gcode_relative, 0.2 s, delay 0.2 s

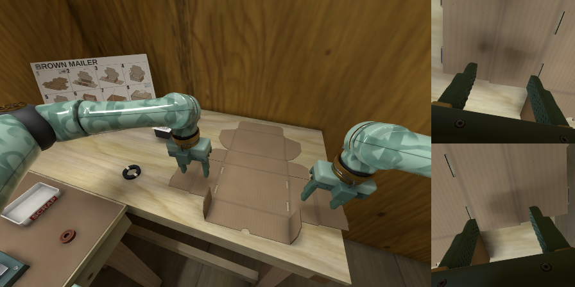R 456 -175 62, 2 8 -100, 0 -100 -8, 64. L 456 176 62, 0 -8 -100, 0 -100 8, 64. Base. Head 16 42. Camera 154 23 479, 71 20 -68, 28 -96 0

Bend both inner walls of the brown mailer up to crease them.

T1 G91 G1 X8.3 Y-24.9 Z-22.7
T2 G91 G1 X8.9 Y24.5 Z-24.0
